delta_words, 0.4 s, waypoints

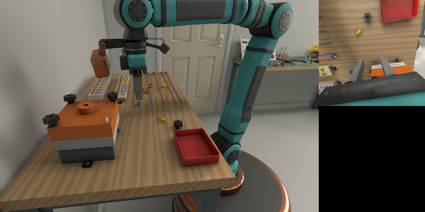R -68 204 505, 1 100 0, 21 0 -98, 46. Camera 349, 0 45 89, 100 1 0

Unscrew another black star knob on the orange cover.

R left 70 up 35 near 8 tipaway 1 cw 48
